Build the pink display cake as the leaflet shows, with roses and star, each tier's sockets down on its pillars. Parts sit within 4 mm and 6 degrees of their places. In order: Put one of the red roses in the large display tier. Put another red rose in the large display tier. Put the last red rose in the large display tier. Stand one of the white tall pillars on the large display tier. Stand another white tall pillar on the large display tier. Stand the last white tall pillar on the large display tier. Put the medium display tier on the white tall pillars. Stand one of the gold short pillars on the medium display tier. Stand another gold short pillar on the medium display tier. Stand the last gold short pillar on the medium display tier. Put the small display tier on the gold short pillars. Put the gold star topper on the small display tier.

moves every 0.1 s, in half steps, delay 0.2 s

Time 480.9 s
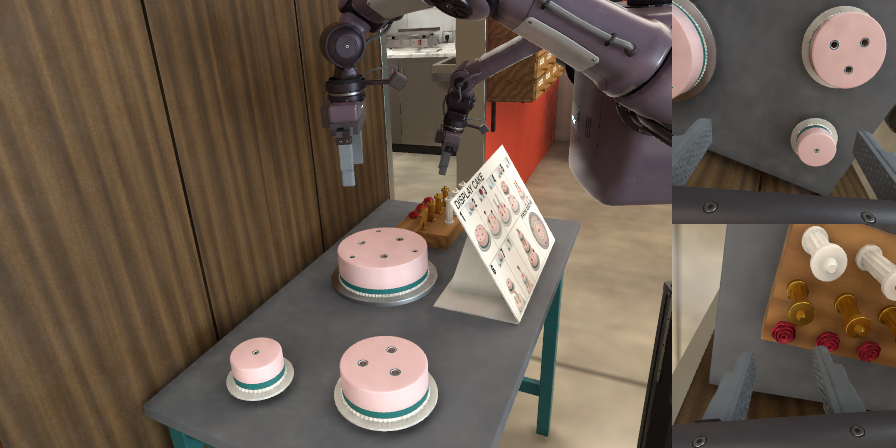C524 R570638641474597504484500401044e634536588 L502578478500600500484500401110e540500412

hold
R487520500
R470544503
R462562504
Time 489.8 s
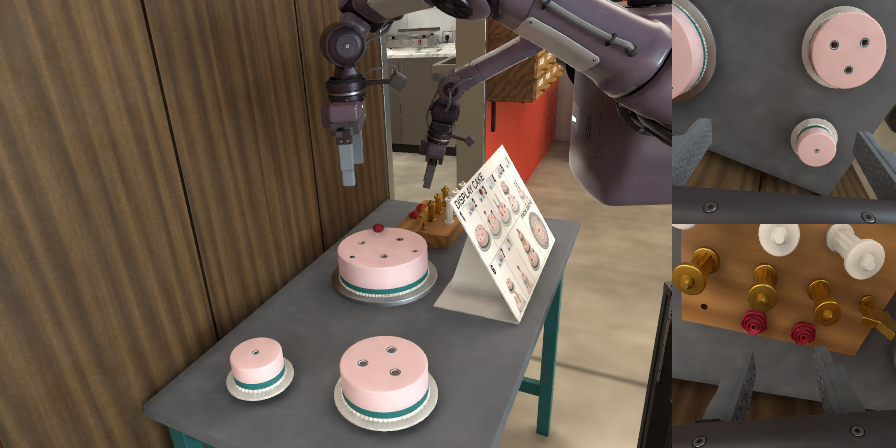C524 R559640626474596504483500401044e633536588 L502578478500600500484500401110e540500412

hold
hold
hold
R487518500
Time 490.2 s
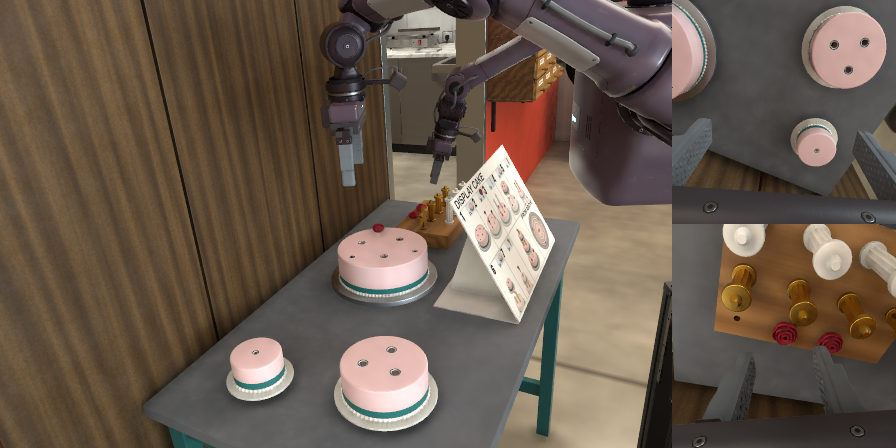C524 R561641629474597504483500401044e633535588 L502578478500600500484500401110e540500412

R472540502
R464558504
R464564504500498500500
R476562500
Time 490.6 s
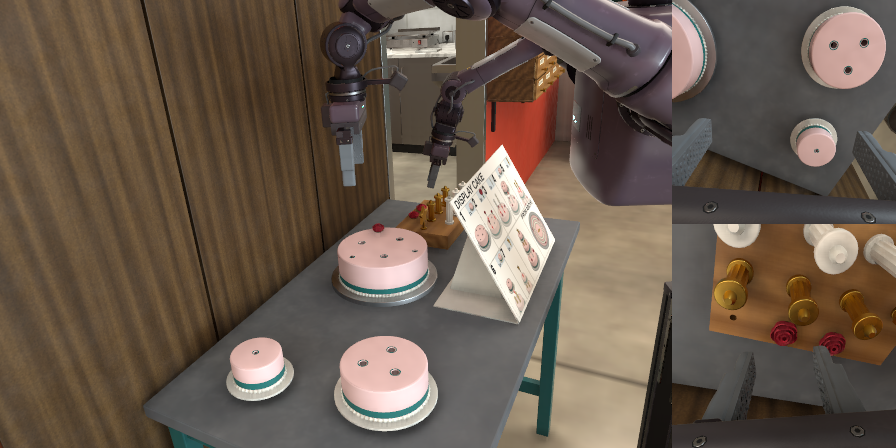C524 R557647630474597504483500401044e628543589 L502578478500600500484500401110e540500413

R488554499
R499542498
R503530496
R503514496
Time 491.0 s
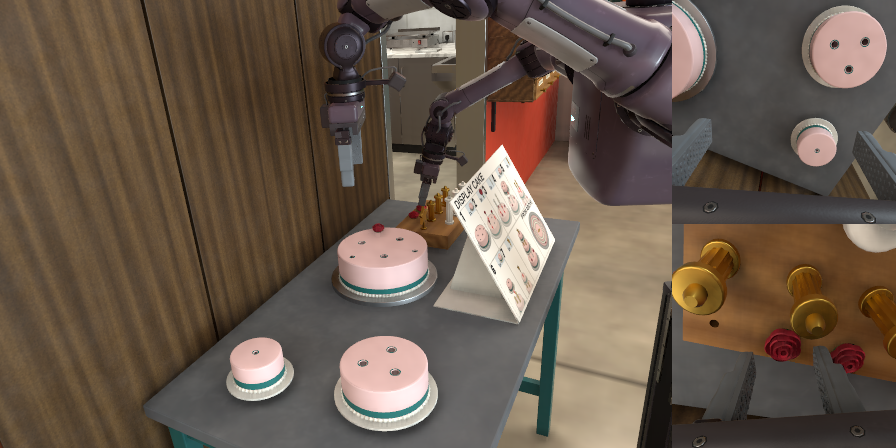C524 R552660630474597504484500401044e621553588 L502578478500600500484500401110e540500412

hold
R502496499
R502496499500500500471
hold
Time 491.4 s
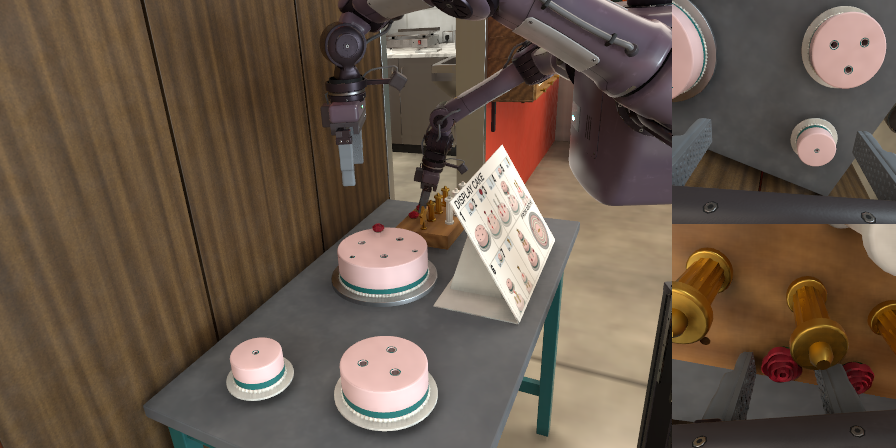C524 R552663630474597504484500401044e620555588 L502578478500600500484500401110e540500412

hold
hold
hold
hold
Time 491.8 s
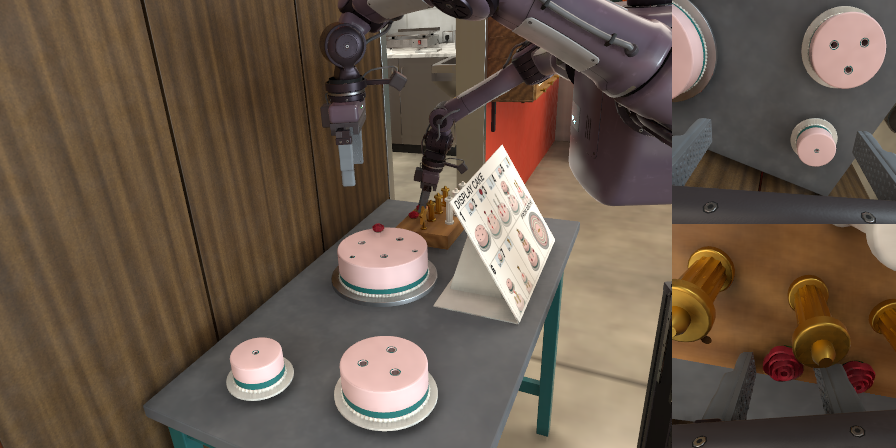C524 R552663630474597504484500401038e620555588 L502578478500600500484500401110e540500412

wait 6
R503496496
hold
hold
R504466498502502499500
R501434493
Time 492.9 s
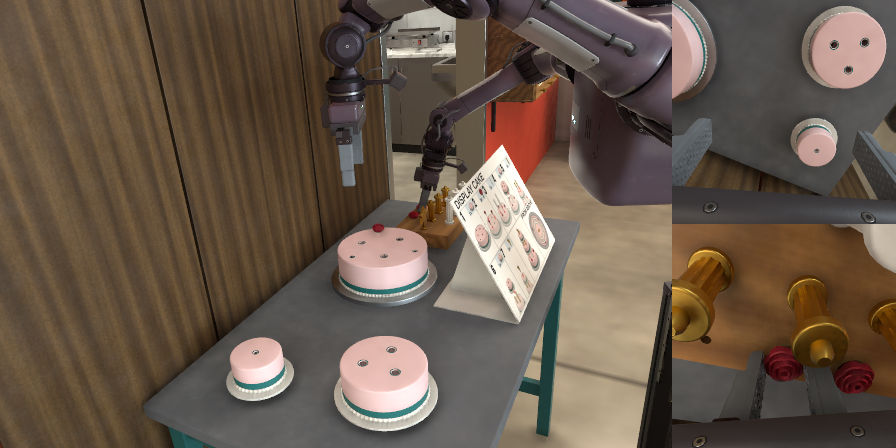C524 R552663630475597504484500401028e620555588 L502578478500600500484500401110e540500412

R489424472
R473432447
R460438428
R451444419
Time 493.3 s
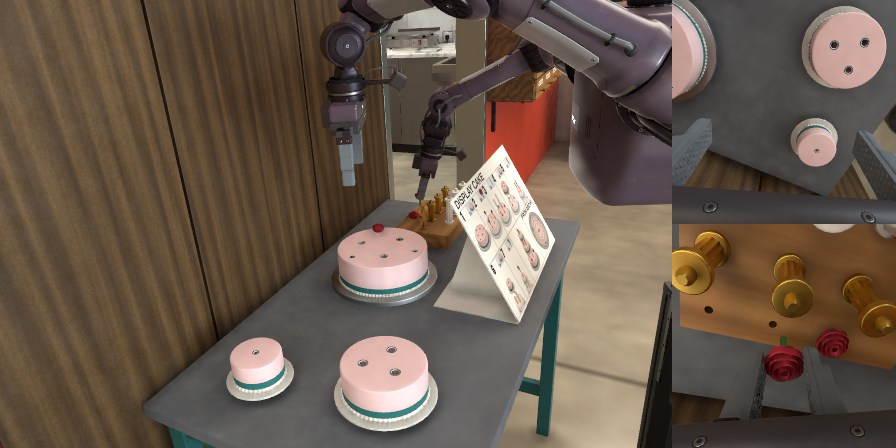C524 R549649625475597505483501401028e625546589 L502578478500600500484500401110e540500412

R449450416
R449454411
R448458409
R448464408
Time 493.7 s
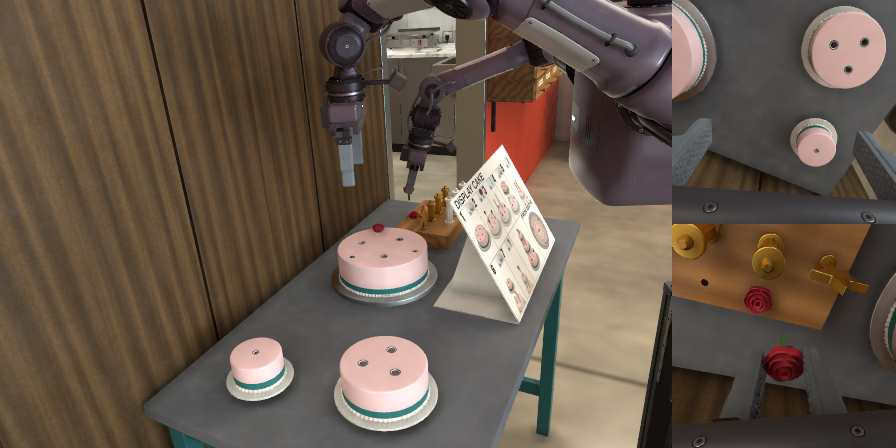C524 R536637604475597505483501401028e624546589 L502578478500600500484500401110e540500413

R445474407e453528498
R442482406e445532495
R441490404e438536491
R446500404
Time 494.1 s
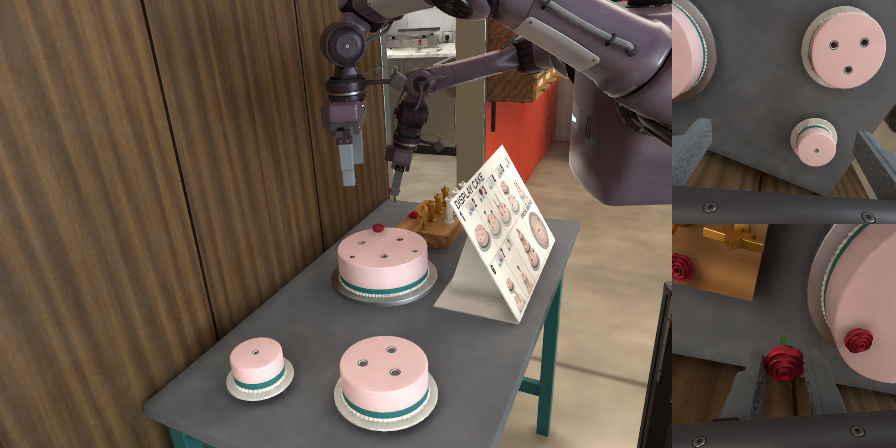C524 R524632584475597505483500401028e616551588 L502578478500600500484500401110e540500413

R446506404
R446512404
R445518407
R445522407501500502500
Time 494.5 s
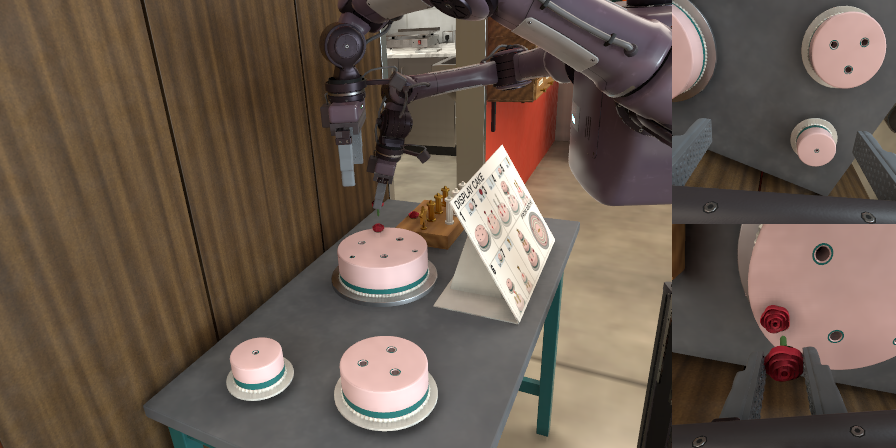C524 R513634566475597505483500401028e601560584 L502578478500600500484500401110e540500413

R448526408
R450526413
R460520430
R474512450
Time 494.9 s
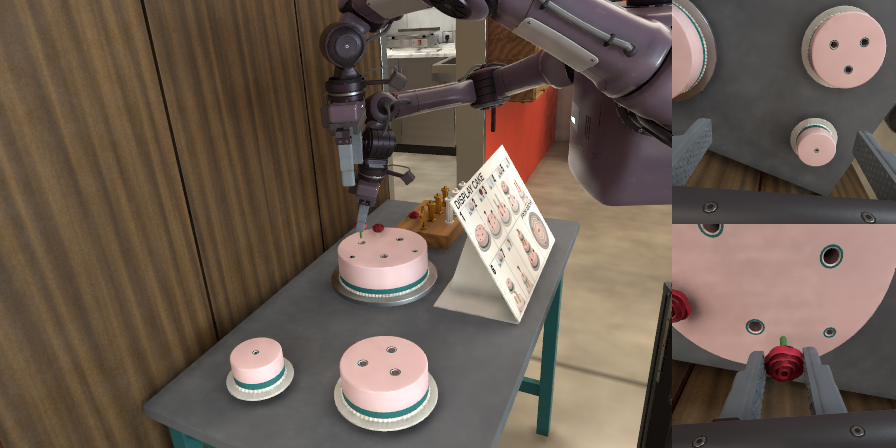C524 R501640546475597505483501401028e585567575 L502578478500600500484500401110e540500413

R488504475
Re489496494
R504498498
hold
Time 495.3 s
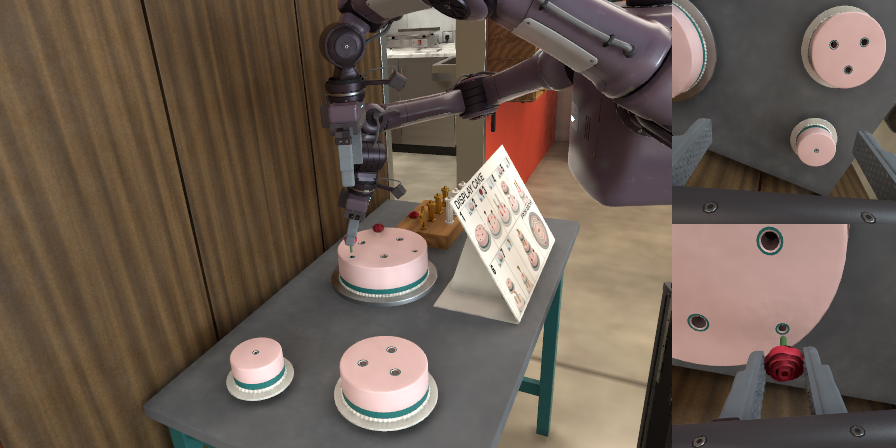C524 R497642540474597505483501401028e580569571 L502578478500600500484500401110e540500413

hold
hold
R501498497
hold
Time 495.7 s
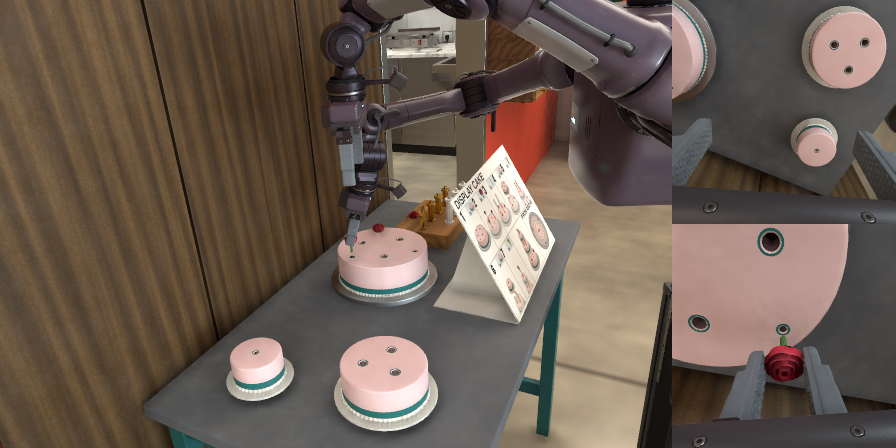C524 R497642540474597505483501401028e580569571 L502578478500600500484500401110e540500413

R502498499
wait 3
R503502496
R503504496
R502508499
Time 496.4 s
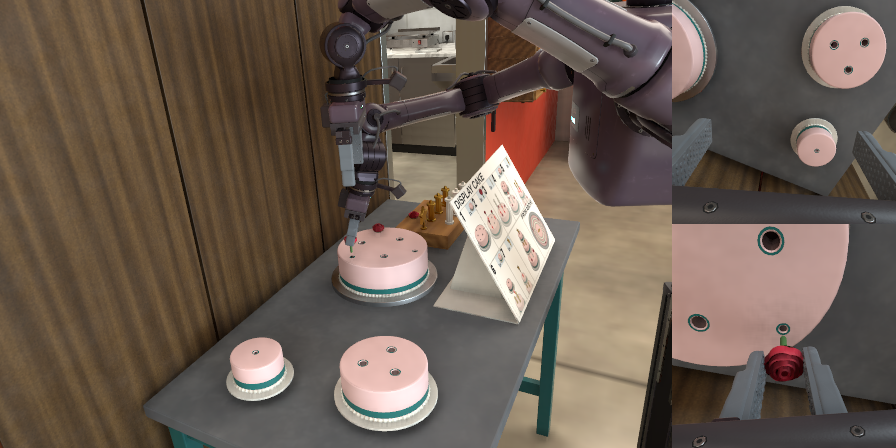C524 R497642540474597505483501401028e580569571 L502578478500600500484500401110e540500413

R502514499
R503522496
R503528496
R504528498
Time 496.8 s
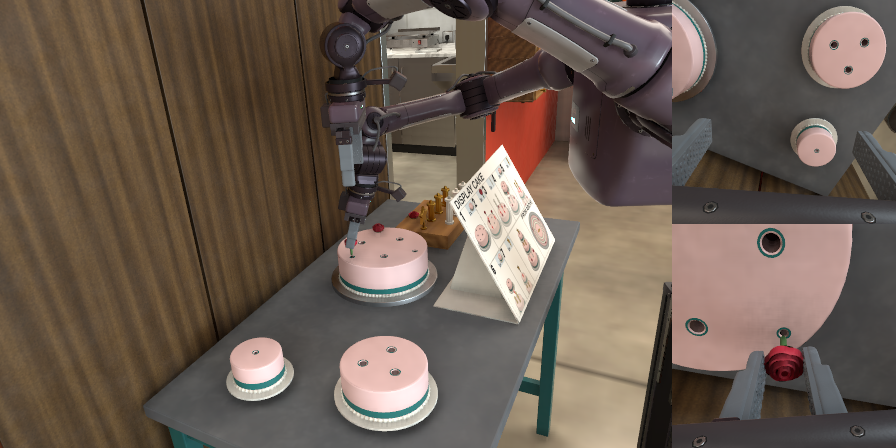C524 R497645540474597505483501401028e580570571 L502578478500600500484500401110e540500413

R502522499500500500516
R501512497
hold
hold
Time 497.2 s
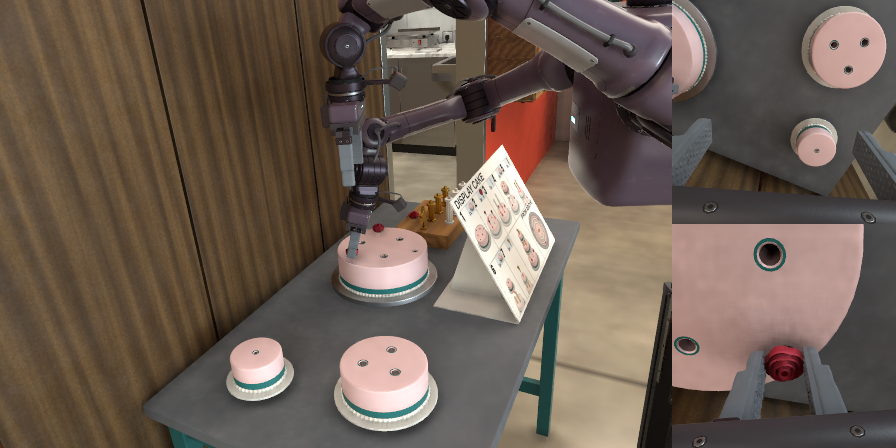C524 R497651540475597505483501401028e580572570 L502578478500600500484500401110e540500413

hold
hold
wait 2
R502476499
R506454504
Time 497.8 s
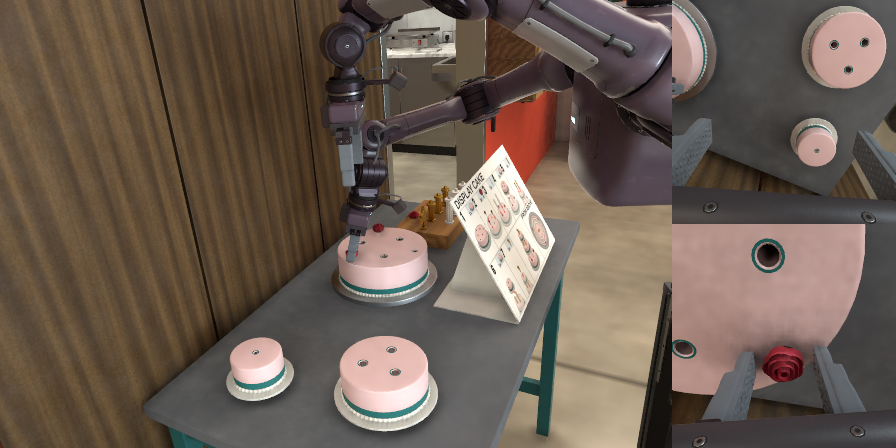C524 R497651540475597505483501401044e580572570 L502578478500600500484500401110e540500413

R521448526500496500500
R541454549500490500500
R556464571500488500500
R563478581500488500500
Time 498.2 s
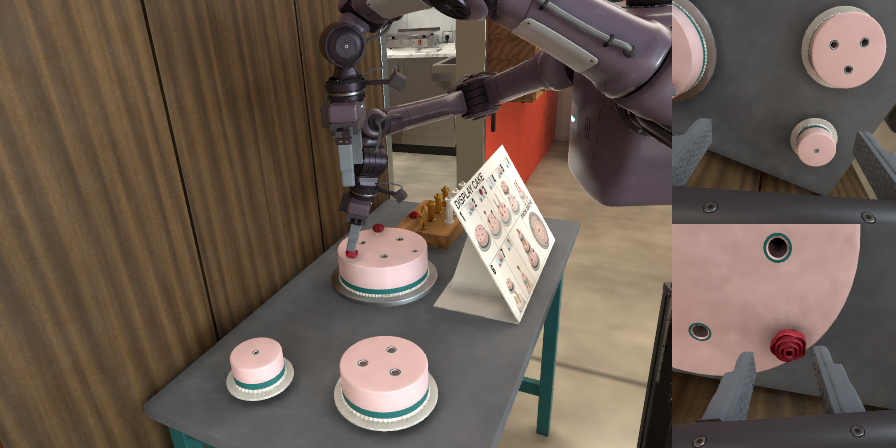C524 R501641546474597504487501401044e586568575 L502578477500600500484500401110e540500413

R564484585500490500500
R564488585500490500500
R563492583500488500500
R564496585500488500500
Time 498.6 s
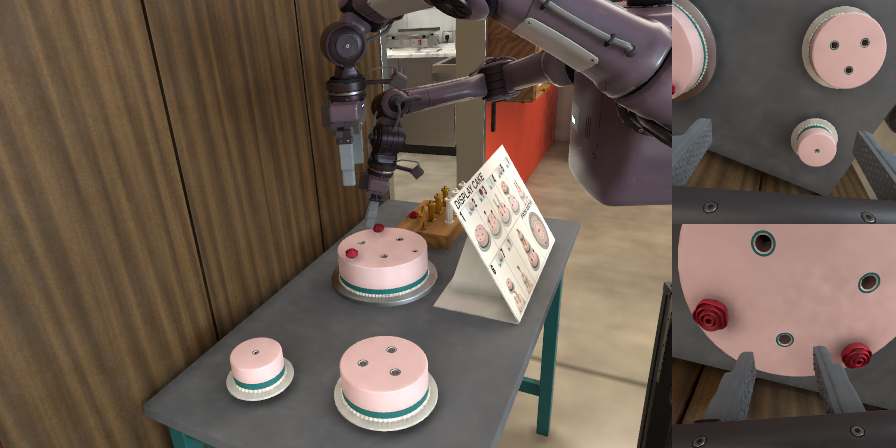C524 R515637565474596502495501400044e603560585 L502578478500600500484500401110e540500413

R565496587500490500500
R567498586500490500500
R567502586500490500500
R565504587500490500500
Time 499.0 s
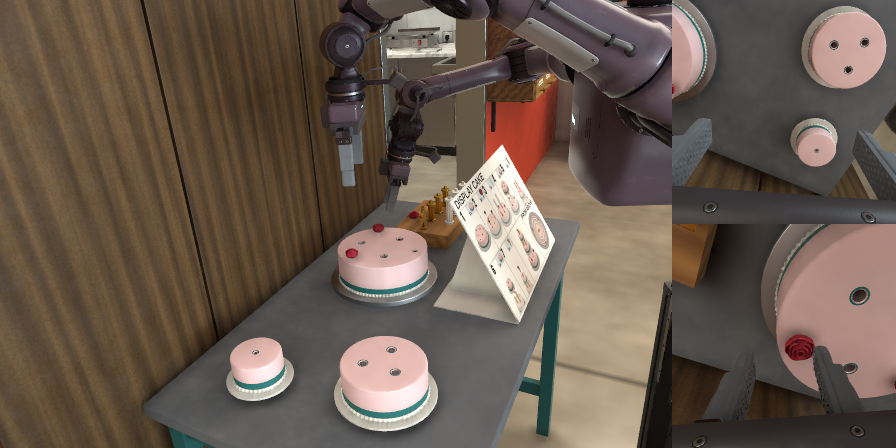C524 R527637582474596500503500400044e619550589 L502578478500600500484500401110e540500413

R564504585500490500500
R564506585500488500500
R564508585500488500500
R562508579500490500500
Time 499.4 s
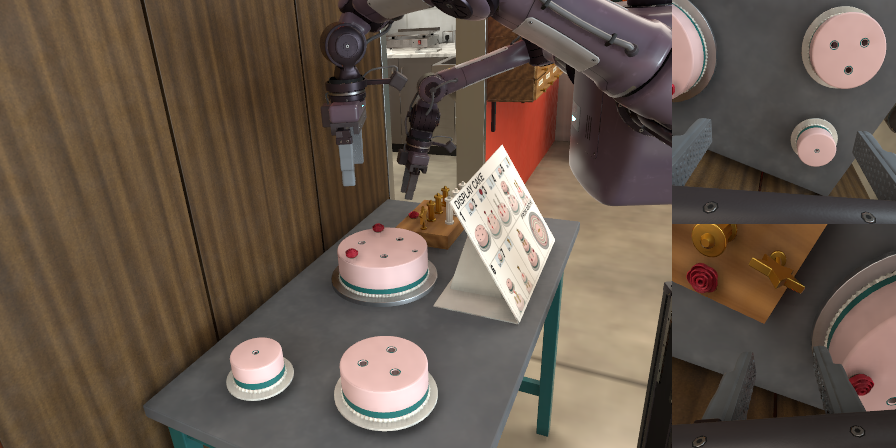C524 R541638601474597497511500401044e628542589 L502578478500600500484500401110e540500413

R550506563500494500500
R536504543500496500500
R518500520
hold
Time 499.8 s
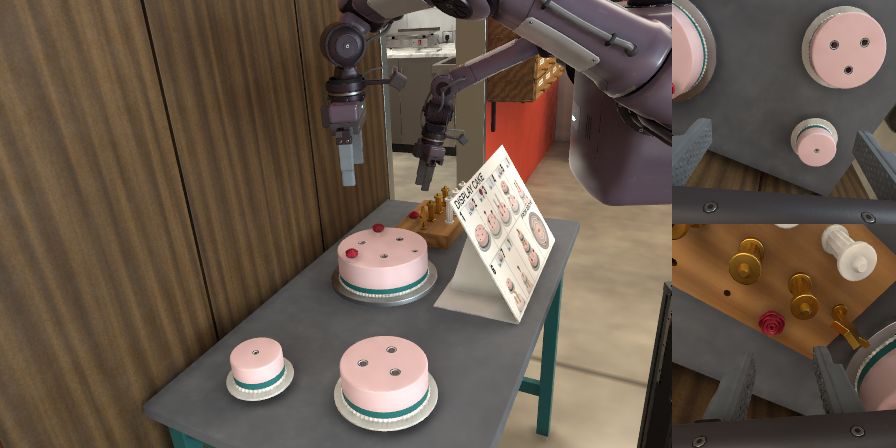C524 R552640618474597495518500402044e630540588 L502578478500600500484500401110e540500412

hold
hold
R488518493
R473540490
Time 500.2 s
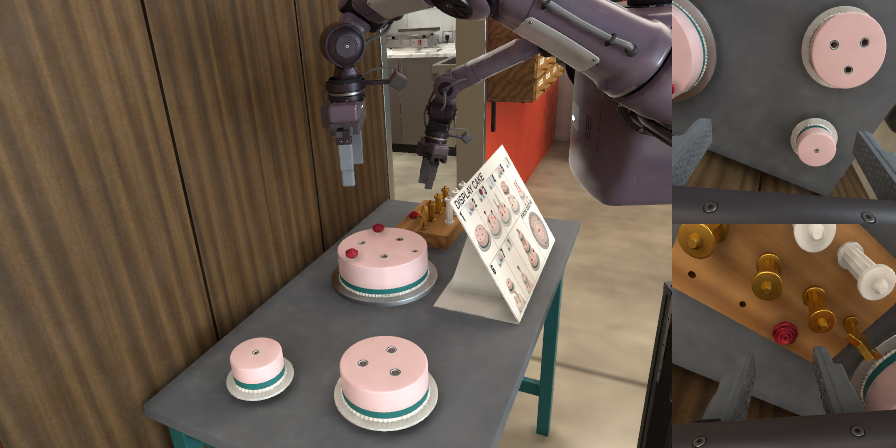C524 R553641619474597495518500402044e630539588 L502578478500600500484500401110e540500412

R464558490502500499500
R464564490
R476564491
R490556494e465538496
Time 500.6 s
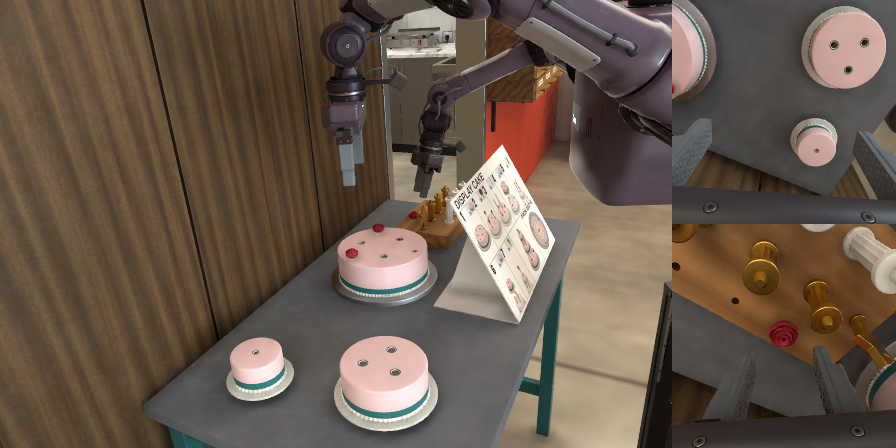C524 R547651618475597495518500402044e622550589 L502578478500600500484500401110e540500413

R498542496e473524495
R499526498
R504514498
hold
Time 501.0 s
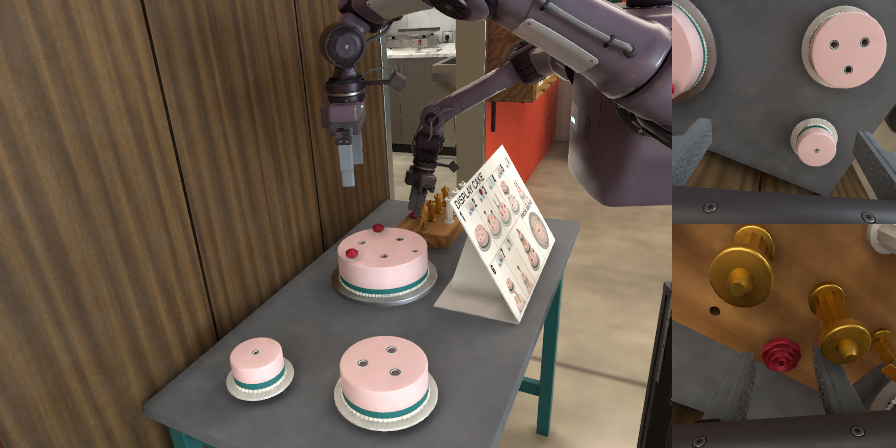C524 R544662617475597495518500402044e618555588 L502578478500600500484500401110e540500412

hold
R503496496500500500471
hold
R501498497
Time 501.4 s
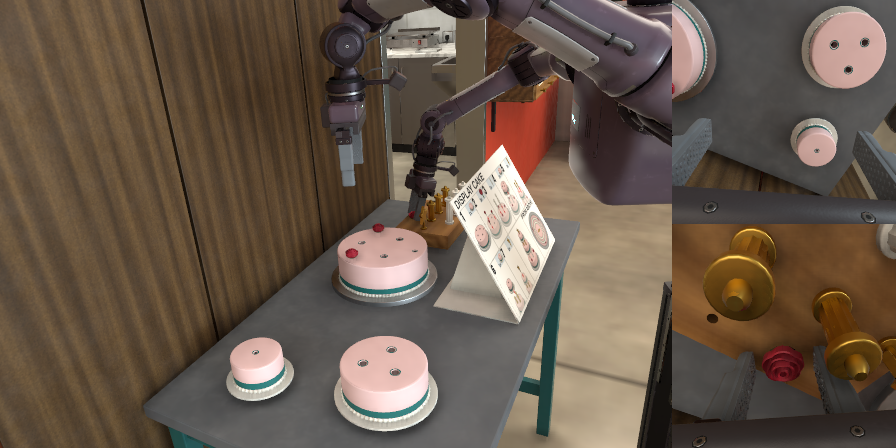C524 R544663617475597495518500402044e617556588 L502578478500600500484500401110e540500412

R501498497
hold
hold
hold
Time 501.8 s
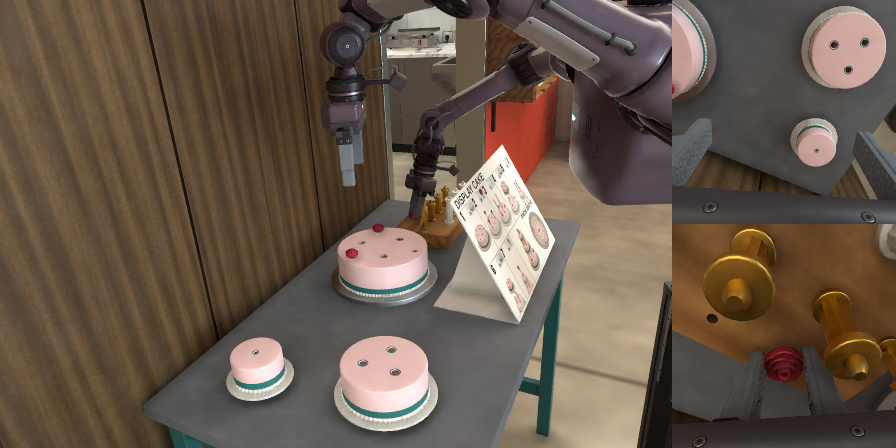C524 R544663617475597495518500402028e617556588 L502578478500600500484500401110e540500412

hold
R503486496
R503472496
R501460497
R500452496501498502500
R487442482501494502500
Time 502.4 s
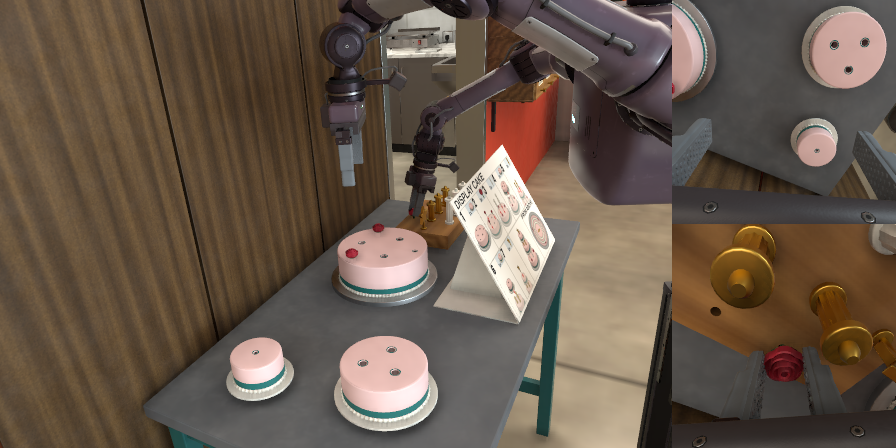C524 R544657617475597496518500402028e619553588 L502578478500600500484500401110e540500412

R472438464500492500500
R454442449500490500500
R446450437499490498500
R448458427499490498500
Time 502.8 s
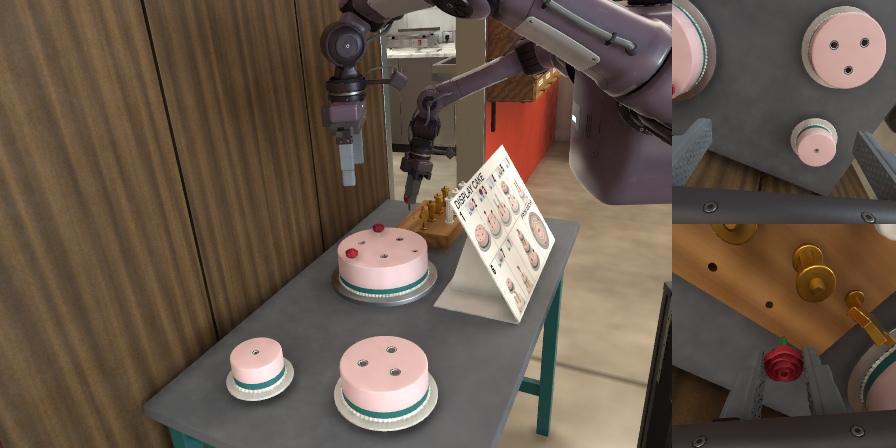C524 R538646611474596495524501403028e620549589 L502578478500600500484500401110e540500412

R459464418500488500500
R473472409500488500500
R487478402500488500500
R497484400498488501500
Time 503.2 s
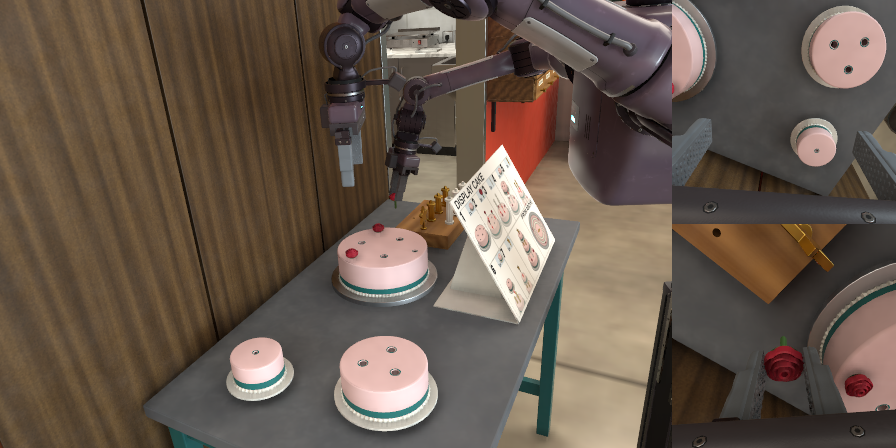C524 R528638591476597492533501406028e617551588 L502578478500600500484500401110e540500412

R506490400498490501500
R512496399500490500500
R517498399500490500500
R519500400500490500500
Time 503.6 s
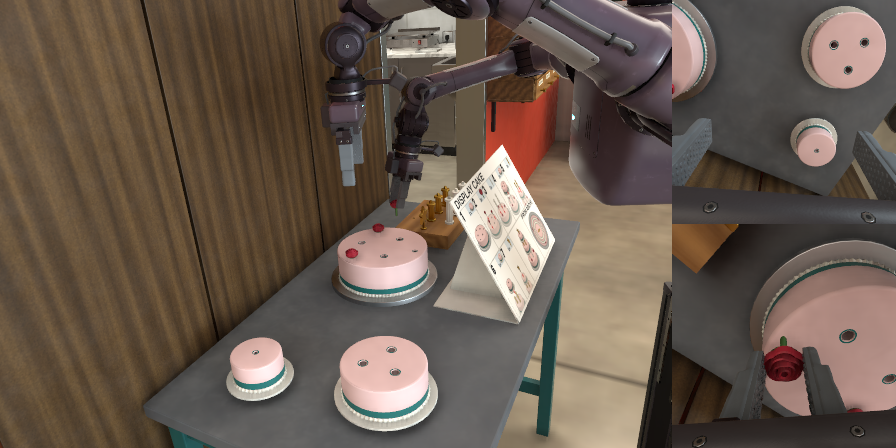C524 R530637569476597490540501409028e617551588 L502578478500600500484500401110e540500413

R519502400498488501500
R520508402498488501500
R519512409500490500500e473518495
R515518433500492500500
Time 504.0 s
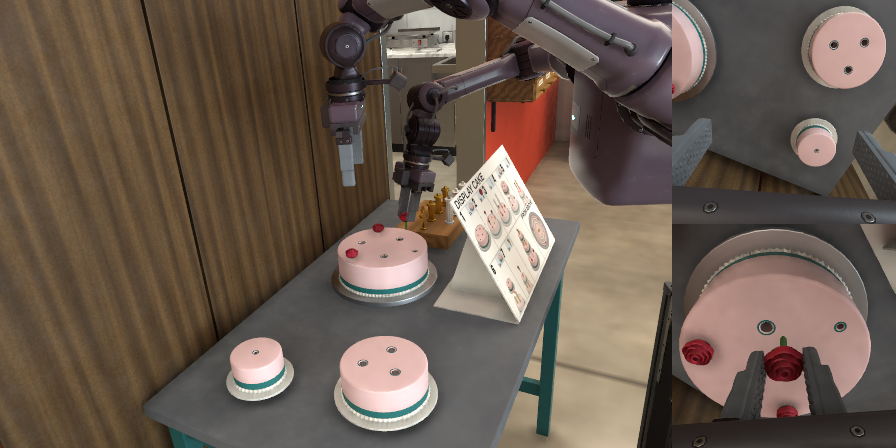C524 R534638548477597488548500412028e615554588 L502578478500600500484500401110e540500413

R508518461500494500500
R507514481
R504504494500498500500
hold
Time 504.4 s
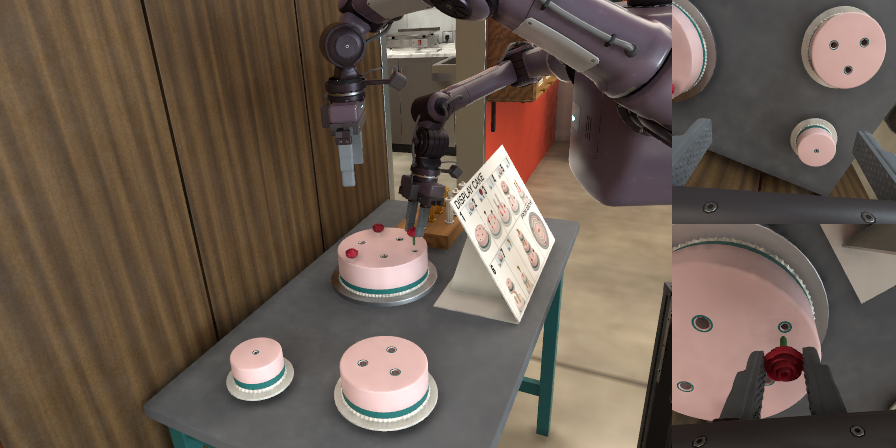C524 R535642540477597487551500414028e612556587 L502578478500600500484500401110e540500413

hold
R502500499
R502504499
R502510499
R502514499
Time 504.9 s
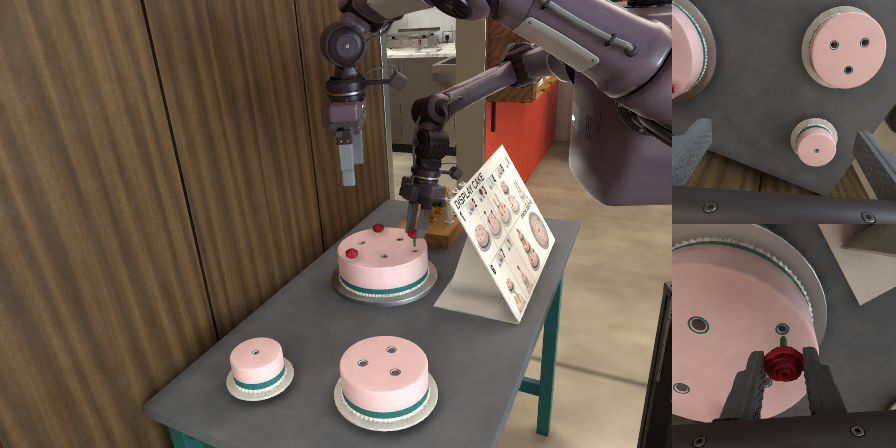C524 R535642541477597487551500414028e612556587 L502578478500600500484500401110e540500413

R501522497
R501528497
R501528497
R504522498500500500516
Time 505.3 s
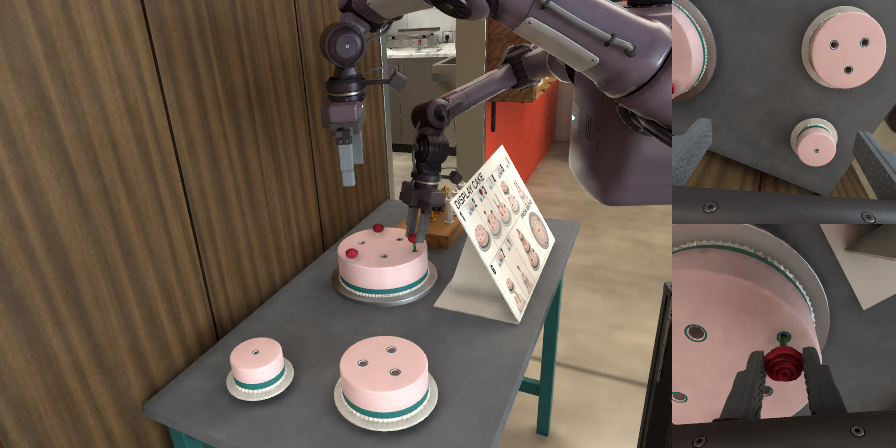C524 R535646541478597487551500414028e612558587 L502578478500600500484500401110e540500413

R504512498
R501504497
hold
hold
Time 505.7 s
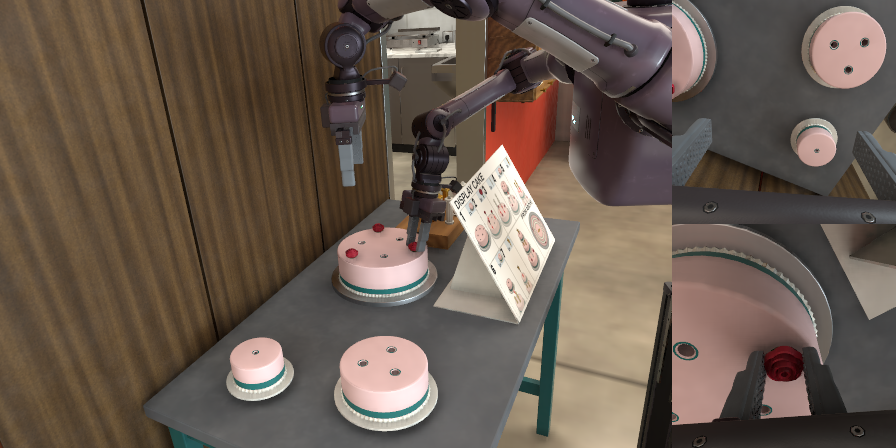C524 R535651541478597487551500414028e611560586 L502578478500600500484500401110e540500413

hold
hold
hold
R504476498
R504456503
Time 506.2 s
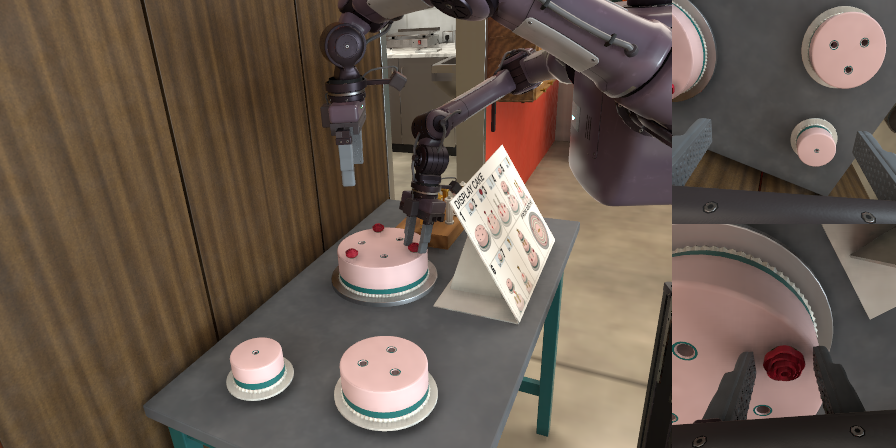C524 R535651541478597487551500414044e611560586 L502578478500600500484500401110e540500413

R503446525500502500500
R502444552500506500500
R504452578500506500500
R505462590500506500500
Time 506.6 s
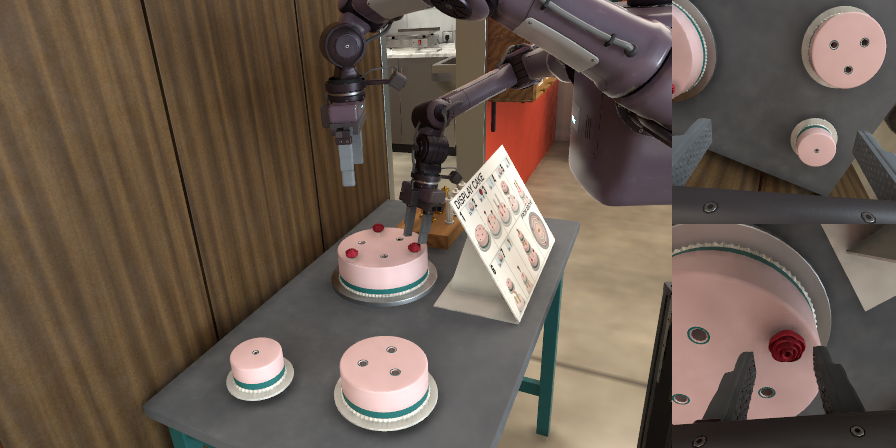C524 R535640546477597487549500413044e615554588 L502578478500600500484500401110e540500413

R512470596500506500500
R519476597502506499500
R533482593502508499500
R544484588500508500500
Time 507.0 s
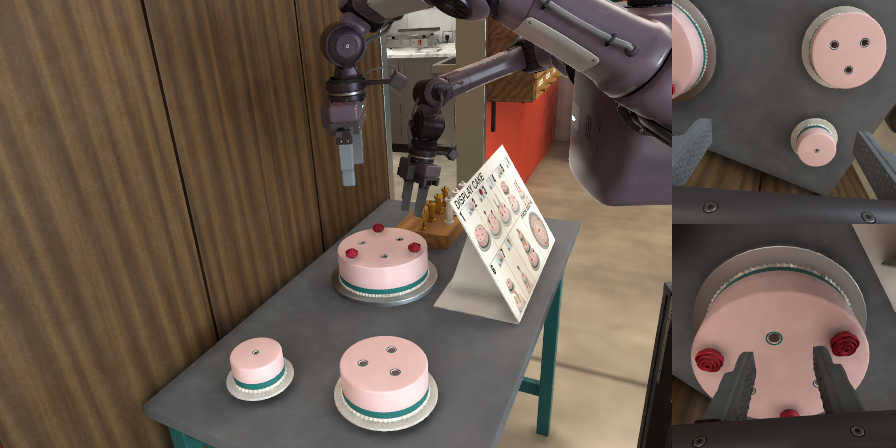C524 R537634568477597488546500411044e624546589 L502578478500600500484500401110e540500413

R553486585501506502500
R559490583501506502500
R563494578500506500500
R567496577500506500500
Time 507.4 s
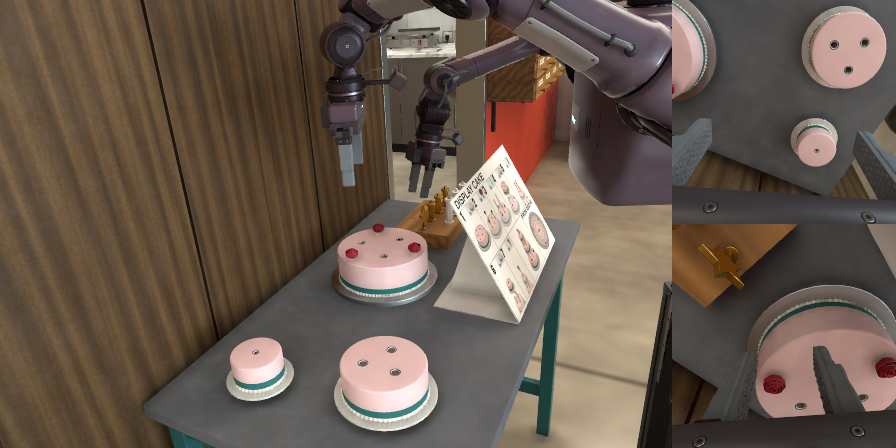C524 R546631585476597489541500409044e634535588 L502578478500600500484500401110e540500413

R570496573500506500500e528476489
R572498572502506499500
R572500572502506499500
R573502572500508500500
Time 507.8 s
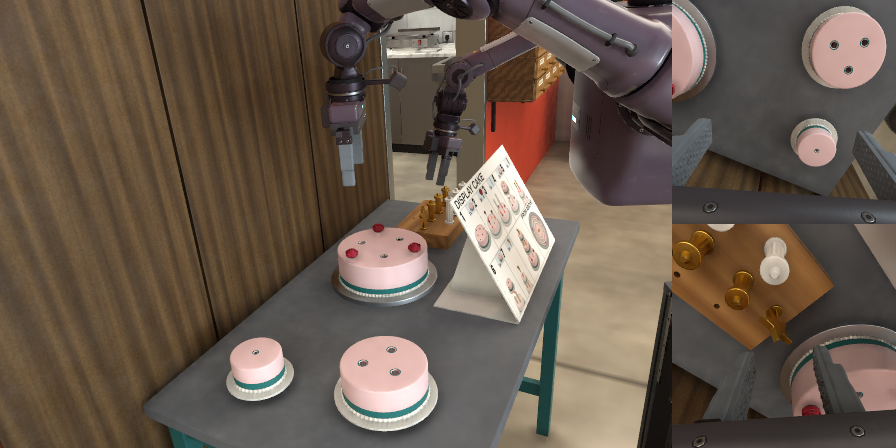C524 R562631604476597491537500407044e642528585 L502578478500600500484500401110e540500413

R573504570500508500500
R573510570500506500500
R569520567500506500500
R563530559502508499500
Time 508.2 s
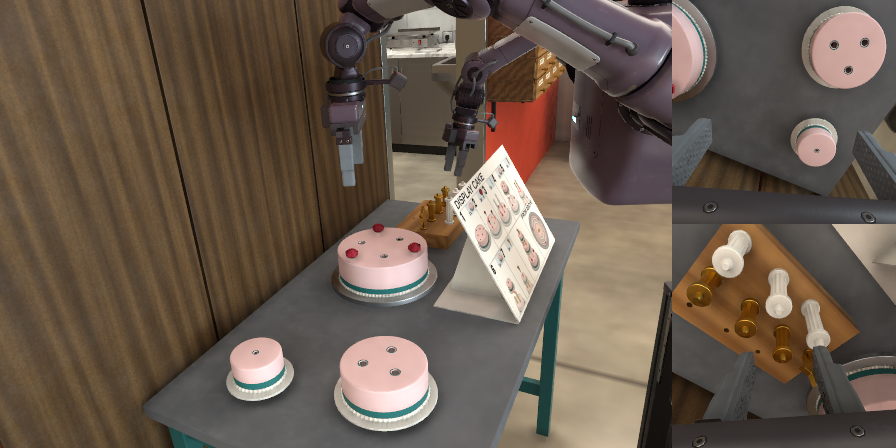C524 R576632619476597492532500405044e645524583 L502578478500600500484500401110e540500413

R543536539502506499500
R522534518500504500500
R509518505
R504504498
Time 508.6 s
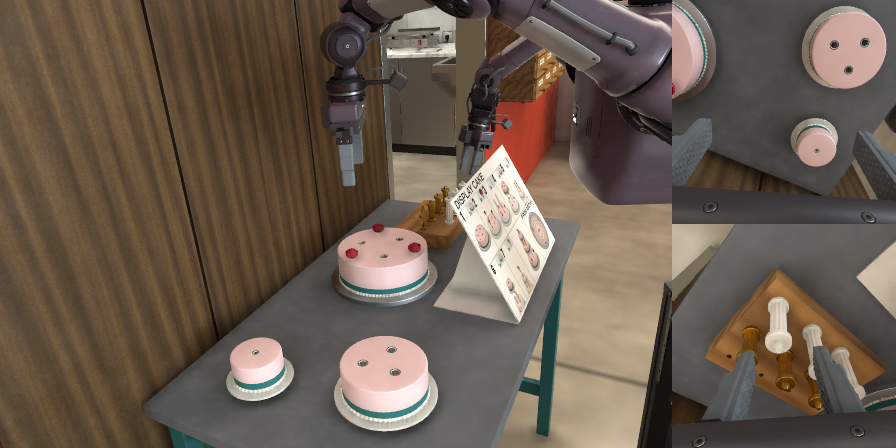C524 R588640631475597492528500404044e642527584 L502578478500600500484500401110e540500413

hold
hold
R483510492
R466524489501500502500
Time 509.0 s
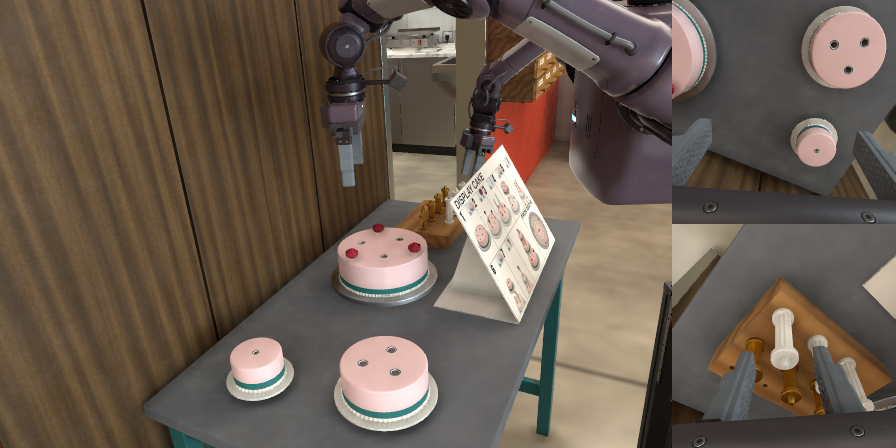C524 R588641631475597493528500404044e642527584 L502578478500600500484500401110e540500412

R471538489
R486542493
R495538494
R502528495
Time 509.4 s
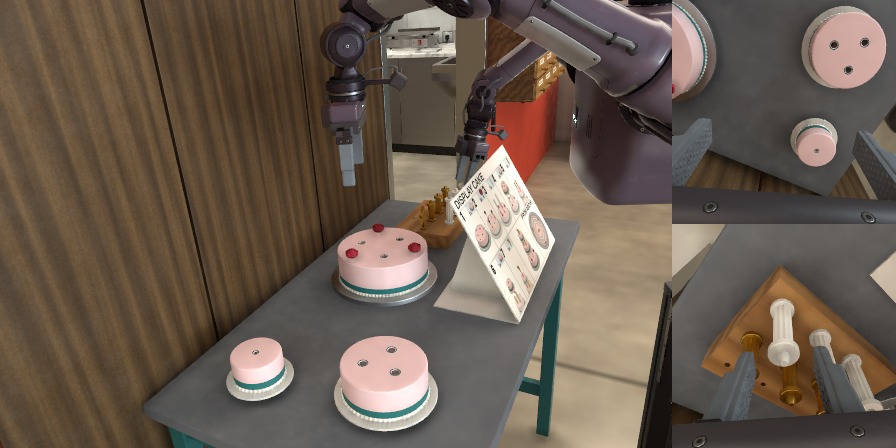C524 R582649629475596493528500404044e638533586 L502578478500600500484500401110e540500413

R504514498
hold
hold
R501496497502500499468
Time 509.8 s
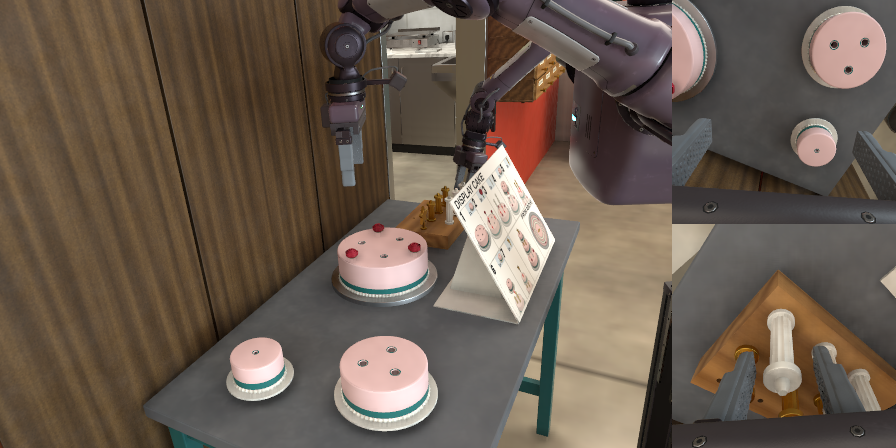C524 R582653629475596493528500404044e636535587 L502578478500600500484500401110e540500412

R501498497
hold
hold
hold
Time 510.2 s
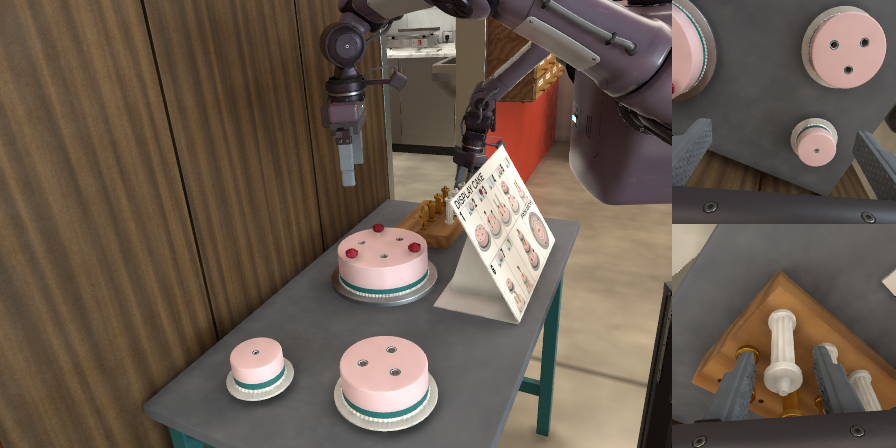C524 R582653629475597494528501404044e636535587 L502578478500600500484500401110e540500412

hold
hold
hold
R501482497500500500490
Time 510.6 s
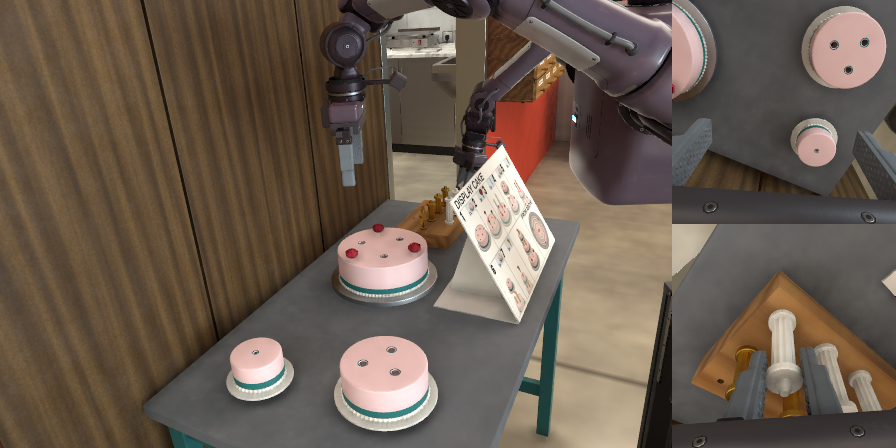C524 R582653629475597494528501404025e636535587 L502578478500600500484500401110e540500412

R501464497
R503448496
R503438496498500501500
R500424496
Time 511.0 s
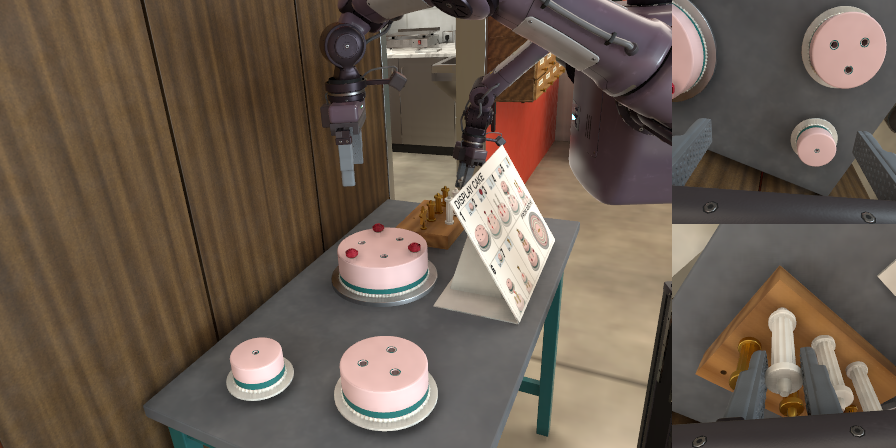C524 R582645629475597494527501404024e639531586 L502578478500600500484500401110e540500412

R496410491
R486402484e524476486
R477400475
R465406463
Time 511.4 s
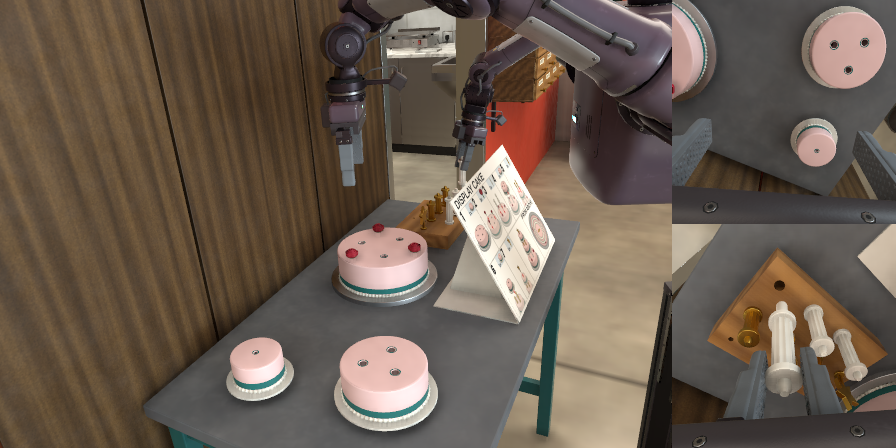C524 R580628627475597493527500404024e645524583 L502578478500600500484500401110e540500412

R451418452
R437438441
R429454434
R425470429
